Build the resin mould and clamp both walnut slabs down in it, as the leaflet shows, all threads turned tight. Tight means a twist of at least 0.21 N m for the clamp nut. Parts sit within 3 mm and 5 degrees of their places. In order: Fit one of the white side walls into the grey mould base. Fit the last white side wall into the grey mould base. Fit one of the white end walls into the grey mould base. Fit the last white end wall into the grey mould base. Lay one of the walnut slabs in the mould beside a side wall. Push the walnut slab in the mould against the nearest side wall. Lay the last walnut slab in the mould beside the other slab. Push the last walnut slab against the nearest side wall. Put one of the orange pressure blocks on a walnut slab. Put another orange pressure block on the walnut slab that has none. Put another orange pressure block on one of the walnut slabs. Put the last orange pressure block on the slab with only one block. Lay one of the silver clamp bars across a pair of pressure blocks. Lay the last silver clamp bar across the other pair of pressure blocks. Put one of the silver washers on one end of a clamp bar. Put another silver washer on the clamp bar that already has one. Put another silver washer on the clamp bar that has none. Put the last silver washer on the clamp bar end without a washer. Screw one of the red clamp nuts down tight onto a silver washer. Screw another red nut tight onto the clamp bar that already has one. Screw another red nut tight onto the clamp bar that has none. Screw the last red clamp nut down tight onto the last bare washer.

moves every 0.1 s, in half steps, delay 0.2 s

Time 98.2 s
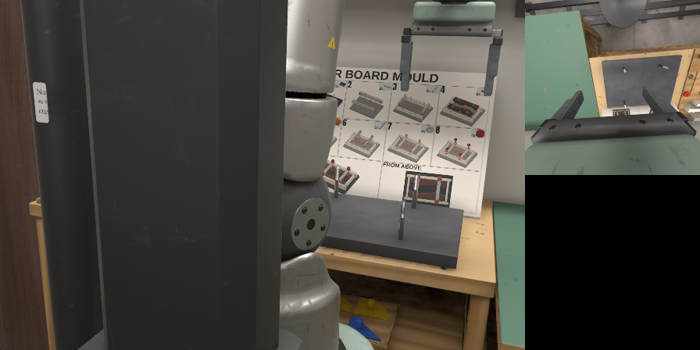C516 R570523458500600500407500537110e515449388

hold
B500503500
B500512500
B500524500
B500535500
B500544500
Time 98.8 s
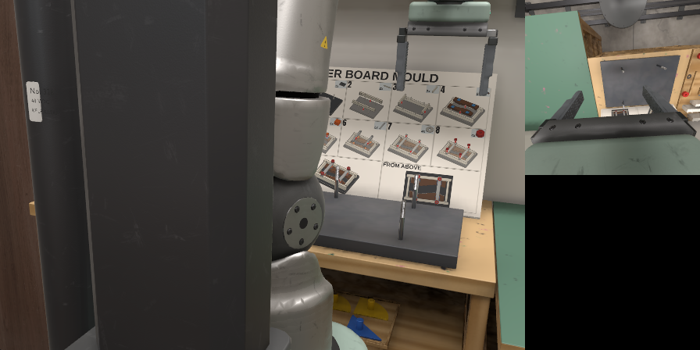C516 R565523460500600500407500537110e510449390

B500552500
B501558501
B501562501
B500563500
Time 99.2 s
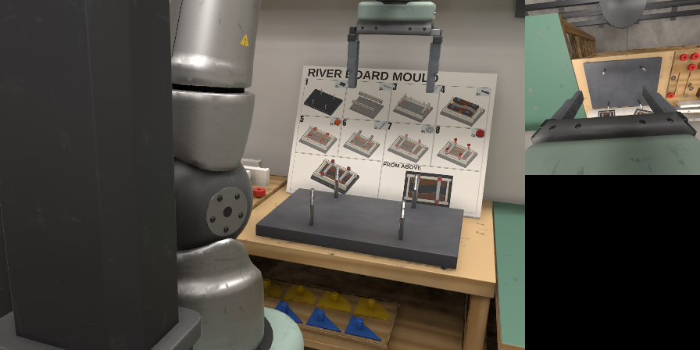C516 R544523468500600500407500536110e489449399

B500562500
B500560500
B500555500
B501548500
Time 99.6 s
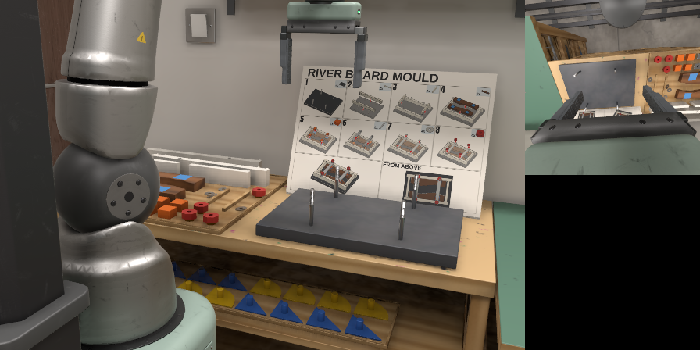C516 R518523479500600500407500536110e463449409

B501539500
B500529500
B500518501
hold
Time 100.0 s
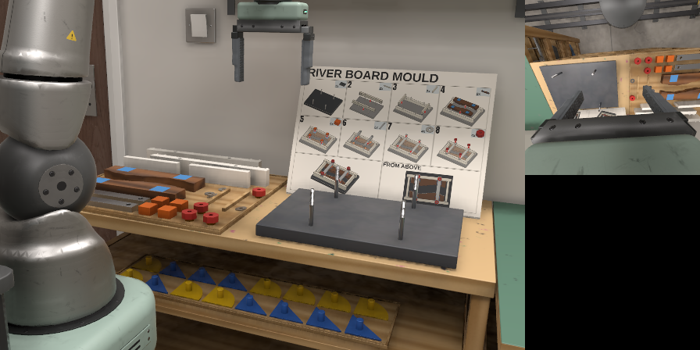C516 R501523485500600500407500536110e446449416

hold
hold
hold
hold
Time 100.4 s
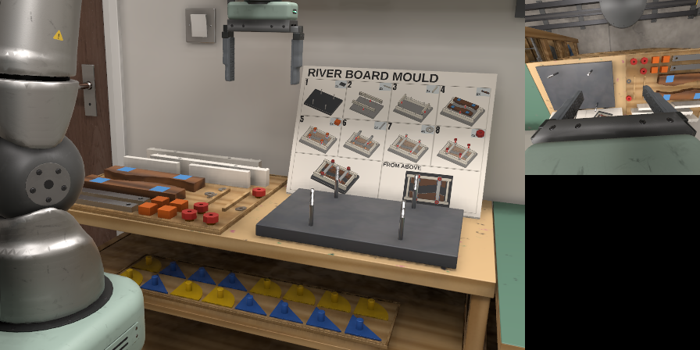C516 R500523486500600500407500536110e444449416

hold
R491510513500490500460
R479524528500480500460
R466540545500468500460
R456550561500456500460
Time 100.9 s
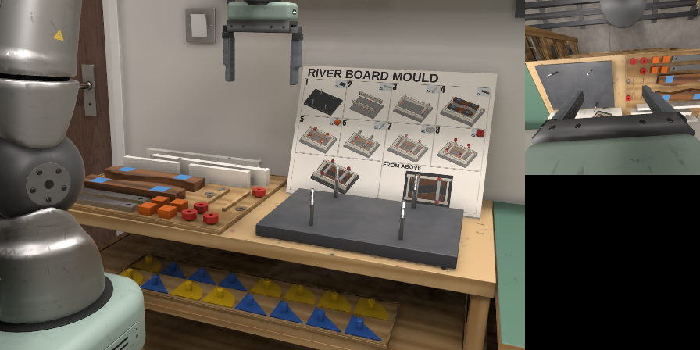C516 R498525488500600500405500531077e445449418

R449558575500448500475
R447562583500444500500
R449562586500444500500
R454560591502448501500
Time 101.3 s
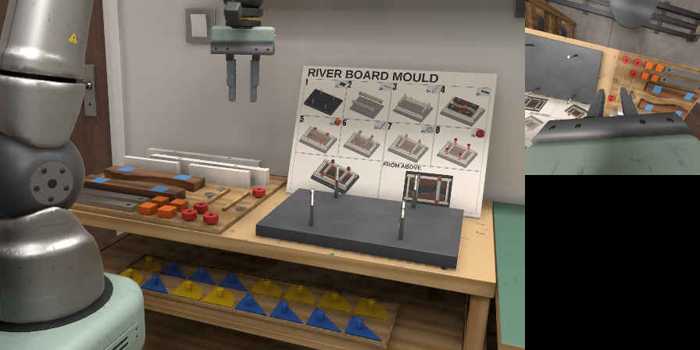C516 R488537503500600499400500496028e450452427

R458558595502450501500
R462556597501452498500
R466554602503454499500
R472550604502454501500
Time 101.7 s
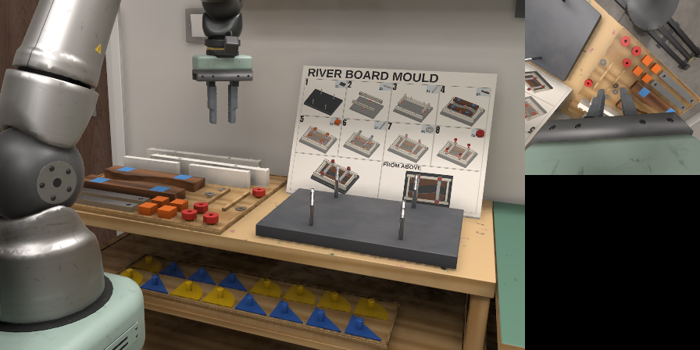C516 R478550523500600499410500457028e458460444

R478548605500456500500
R480548606501460498500
R479546608503460499500
R480546606502460501500
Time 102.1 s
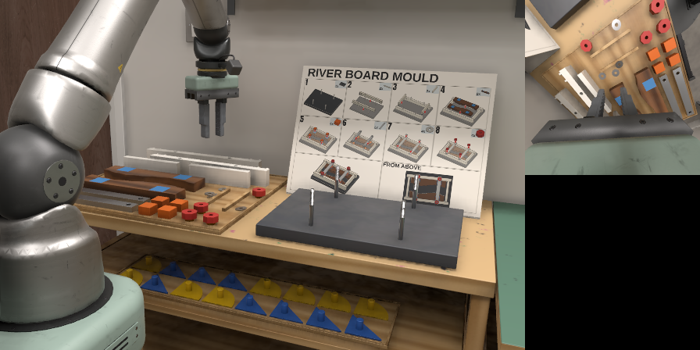C516 R472561547500600499430499429028e463476465

R483548595502464501500
R487550579501472498500
R493544548501482498500
R498534521
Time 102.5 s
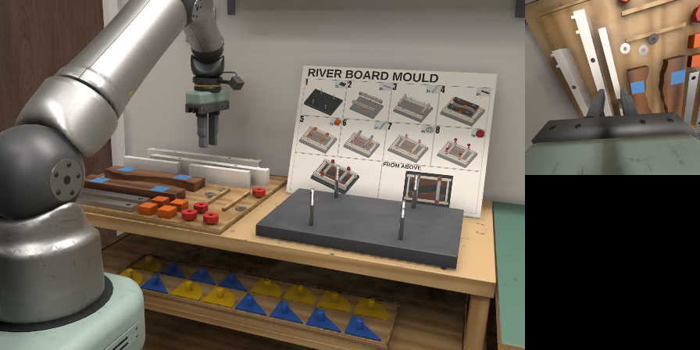C516 R467572569500600499453499411028e461497482

R504516506
hold
hold
R501498498
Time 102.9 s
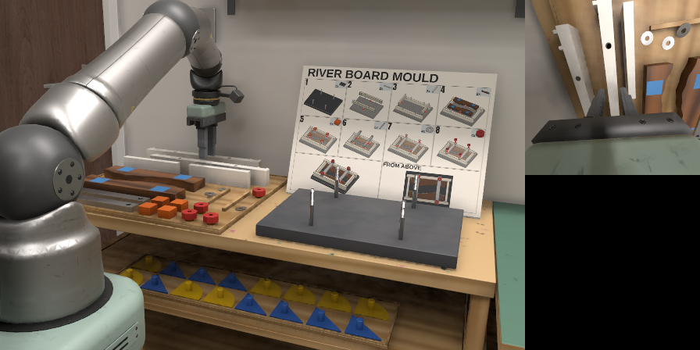C516 R466579574500600500458500409028e461502485

hold
R500502500
R500510500
R498522499
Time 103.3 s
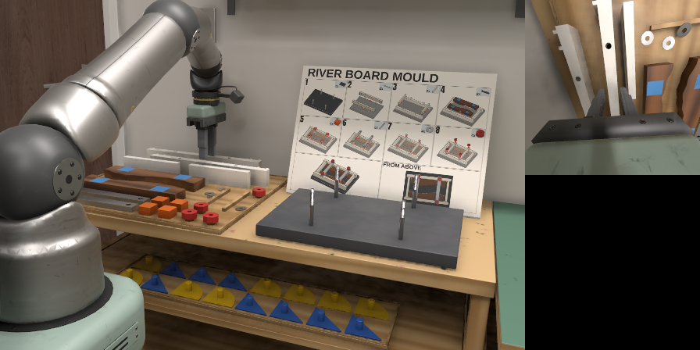C516 R466578573500600500458500409028e461502485

R498530499
R498534499
R500526500
R500512500
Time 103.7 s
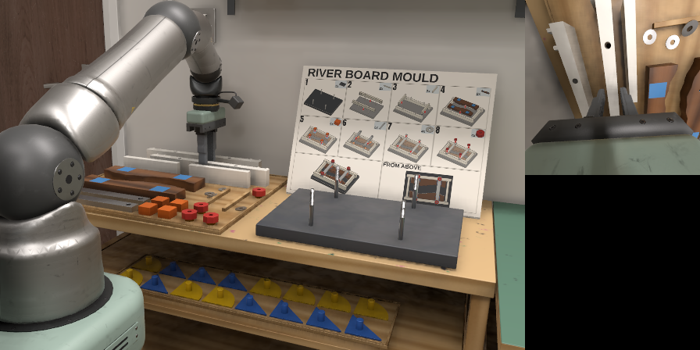C516 R466584573500600500458500409028e461504486

hold
R500500500
R502500501500500500472
hold
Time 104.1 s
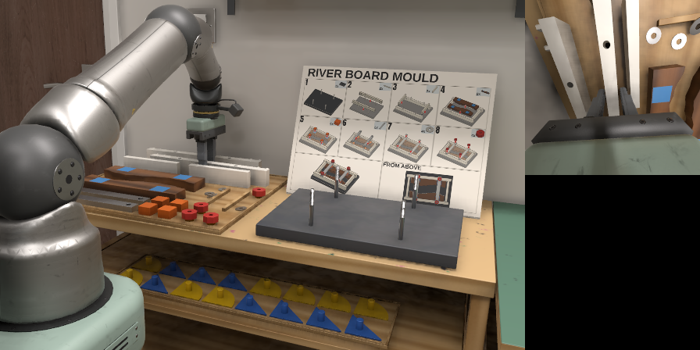C516 R466586573500600500458500409028e461504486

R500500500
hold
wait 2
R500480500
R502456496
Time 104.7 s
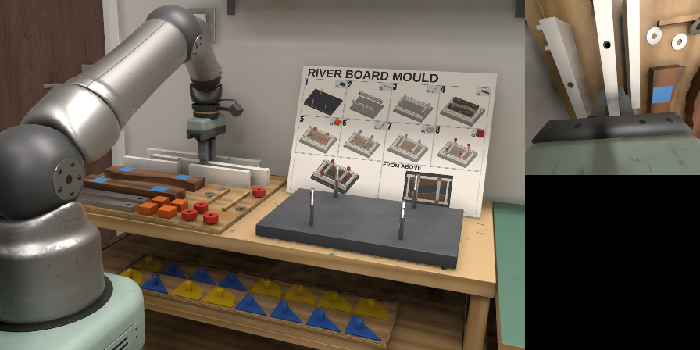C516 R466586573500600500458500409020e461504486

R506426488
R514410471
R531420439500498500500
R543446410
